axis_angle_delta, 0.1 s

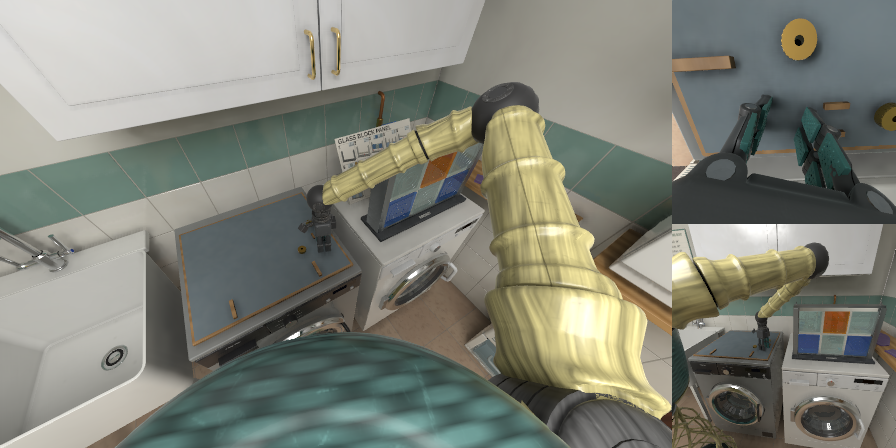R 661 -37 884, 0 0 -100, 100 3 0, 42. Base. Head -8 48. Camera 128 -12 1588, 66 -9 -75, -14 -99 0

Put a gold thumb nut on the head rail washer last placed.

position: 0.0 0.0 0.4; rotation: -0.10 -0.91 -0.40 0.1
head: 0.0 -0.1
